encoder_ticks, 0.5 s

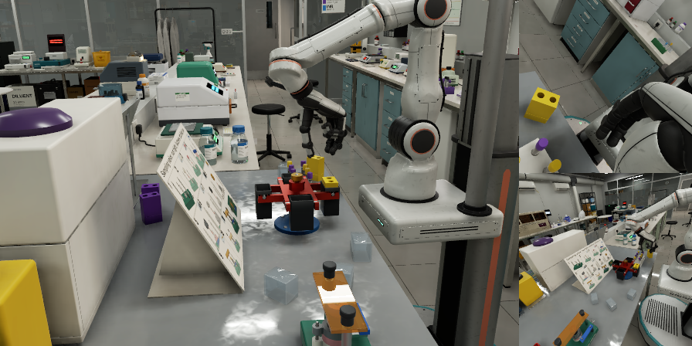R joints -1 -8 123 -55 125 117, 323 -55 996, -1 2 -100, -93 -38 0, 50, tips 21 31 177, 33 102 178, 9 103 178, -14 57 94, -30 56 84. Torso joints 449. Base. Camera 652 1279 1374, -10 -94 -31, -99 11 -2
2033,1961,3443,1420,3467,3374,50,21,31,177,33,102,178,9,103,178,-14,57,94,-30,56,84,449,0,0,2048

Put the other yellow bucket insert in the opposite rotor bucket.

2191,1925,3516,1354,3269,3233,50,21,31,177,33,102,178,9,103,178,-14,58,93,-30,56,84,449,0,0,2048
